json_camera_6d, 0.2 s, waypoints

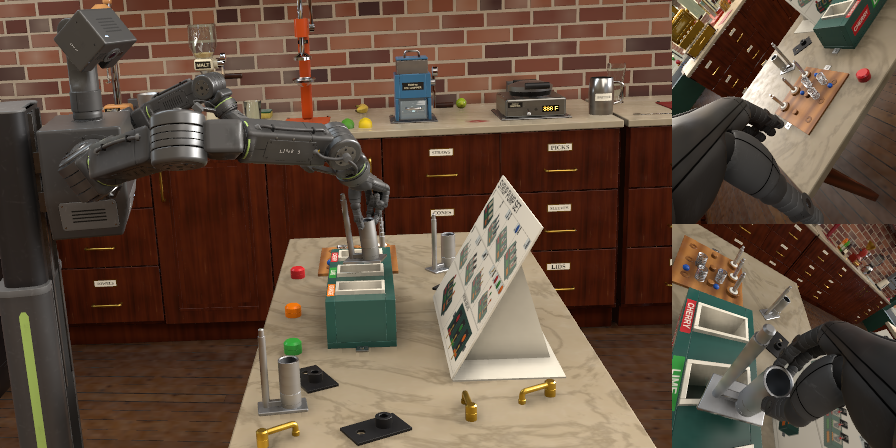R 60 -6 1764, 7 95 32, 56 -30 77, 27, tips 13 20 104, 20 60 105, 5 58 105, -9 36 47, -18 35 43. L -234 -177 2313, 5 97 25, -92 -5 38, 81, tips 13 10 103, 18 -89 104, 3 -90 105, -11 -90 102, -24 -88 86. Base. Camera 1448, -5 -97 -25
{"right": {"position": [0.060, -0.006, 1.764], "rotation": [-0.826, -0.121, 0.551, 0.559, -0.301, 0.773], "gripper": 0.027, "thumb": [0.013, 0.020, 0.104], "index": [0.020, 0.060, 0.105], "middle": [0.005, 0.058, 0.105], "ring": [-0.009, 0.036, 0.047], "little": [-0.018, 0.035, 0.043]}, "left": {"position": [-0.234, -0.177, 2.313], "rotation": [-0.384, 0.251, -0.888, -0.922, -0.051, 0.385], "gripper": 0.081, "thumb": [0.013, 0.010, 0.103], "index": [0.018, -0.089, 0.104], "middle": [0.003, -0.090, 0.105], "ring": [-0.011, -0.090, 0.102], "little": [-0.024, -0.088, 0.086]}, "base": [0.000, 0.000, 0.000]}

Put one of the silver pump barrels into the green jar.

{"right": {"position": [0.056, -0.010, 1.788], "rotation": [-0.925, -0.077, 0.372, 0.376, -0.326, 0.867], "gripper": 0.012, "thumb": [0.014, 0.043, 0.096], "index": [0.018, 0.048, 0.102], "middle": [0.005, 0.048, 0.101], "ring": [-0.009, 0.036, 0.046], "little": [-0.018, 0.034, 0.043]}, "left": {"position": [-0.234, -0.178, 2.313], "rotation": [-0.385, 0.251, -0.888, -0.922, -0.051, 0.385], "gripper": 0.081, "thumb": [0.013, 0.010, 0.103], "index": [0.018, -0.089, 0.104], "middle": [0.003, -0.090, 0.105], "ring": [-0.011, -0.090, 0.102], "little": [-0.024, -0.088, 0.086]}, "base": [0.000, 0.000, 0.000]}
